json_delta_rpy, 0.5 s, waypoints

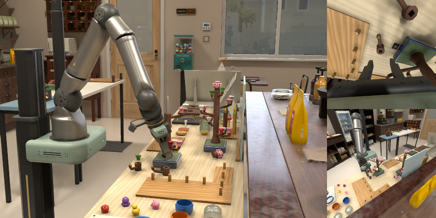R 476 -92 84, 30 15 -94, -44 90 0, 44. Camera 740 -1422 526, -20 96 -19, 98 20 0

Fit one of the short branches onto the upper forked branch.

{"arm": {"position": {"x": 0.5, "y": 0.0, "z": -66.9}, "rotation": {"roll": 0.0, "pitch": 0.1, "yaw": 0.0}}}
